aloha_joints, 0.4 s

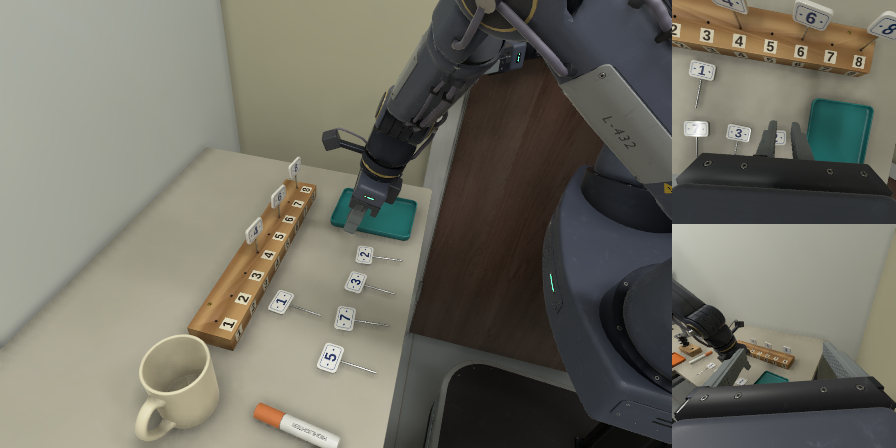R joints 30 13 -18 136 93 70 16, 409 -266 281, 82 55 -15, 55 -83 1, 110. L joints -18 57 12 98 111 -39 89, 496 -4 69, 29 2 -96, 12 -99 2, 20. Torso joints 540. Camera 349 544 553, 23 -72 -66, -94 -34 3
[-0.306, 1.003, 0.213, 1.718, 1.934, -0.674, 1.552, 0.18, 0.525, 0.224, -0.314, 2.365, 1.615, 1.230, 0.283, 1.00, 0.540]

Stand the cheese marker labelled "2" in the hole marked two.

[-0.129, 1.057, 0.409, 1.595, 2.269, -0.911, 1.201, 0.18, 0.525, 0.223, -0.314, 2.366, 1.615, 1.230, 0.283, 1.00, 0.540]
